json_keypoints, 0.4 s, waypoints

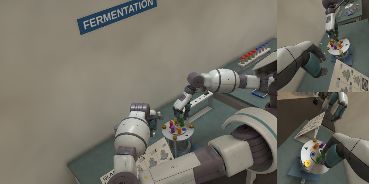R 606 -8 248, 0 2 -100, 17 98 2, 6, tips 21 40 153, 24 77 155, 9 56 79. L 580 243 332, 0 1 -100, -67 74 1, 30, tips 22 -33 153, 34 -84 155, 9 -83 154. Base. Camera -386 929 1378, 70 -46 -55, -61 -78 -12
{"right": {"points": [606.4, -10.3, 367.8, 604.3, -20.7, 247.5, 608.7, 4.7, 248.0], "thumb": [21.2, 40.0, 153.4], "index": [23.6, 76.6, 155.3], "middle": [8.7, 55.8, 79.0]}, "left": {"points": [580.1, 242.1, 451.8, 563.2, 261.8, 331.9, 597.2, 224.6, 331.6], "thumb": [21.5, -32.7, 153.3], "index": [34.1, -83.5, 154.6], "middle": [9.4, -83.5, 154.1]}, "base": [0.0, 0.0, 0.000]}

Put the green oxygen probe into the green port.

{"right": {"points": [606.5, -10.3, 367.7, 603.4, -25.7, 247.4, 609.6, 9.8, 248.1], "thumb": [21.1, 32.3, 152.9], "index": [22.5, 83.1, 154.8], "middle": [8.7, 54.1, 86.3]}, "left": {"points": [580.2, 242.2, 451.9, 563.2, 261.9, 332.1, 597.3, 224.6, 331.7], "thumb": [21.3, -32.5, 153.3], "index": [33.3, -84.0, 155.1], "middle": [8.8, -83.4, 153.8]}, "base": [0.0, -0.1, 0.000]}
